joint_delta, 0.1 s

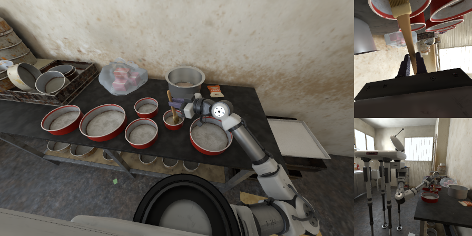R joints 83 64 -82 132 106 -45 148, 664 88 936, 38 88 -29, -92 39 -4, 16. Torso joints 540. Base. Head 8 50. Camera 246 10 1327, 64 9 -76, 14 -99 0

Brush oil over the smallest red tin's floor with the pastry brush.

R531482496506521484475496 B500500500
